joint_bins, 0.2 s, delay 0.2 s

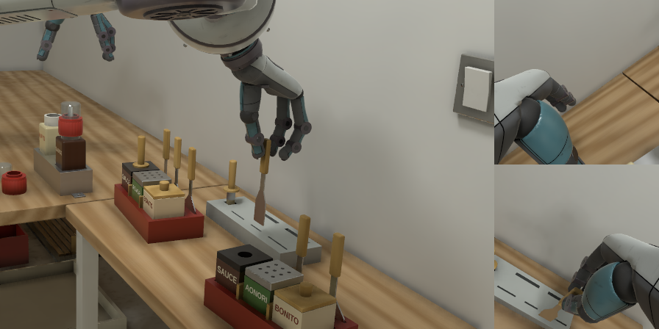R joints 129 36 -109 105 62 -62 74, 787 -57 193, 1 0 -100, 100 9 1, 10, tips 30 48 154, 31 74 154, 6 83 154. L joints 35 70 13 119 67 -86 23, 602 502 263, 0 0 -100, -100 0 0, 119, tips 21 14 152, 30 -130 154, 6 -130 154. Torso joints 463. Base. Camera 221 -1101 516, 43 85 -29, 90 -43 7

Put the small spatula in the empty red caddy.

136 149 124 139 132 134 112 0 128 128 128 128 128 128 128 128 128 130 129 128 128 129 127 129 255 128 128 128 128 128 128 128 128 128 126 128 128 128
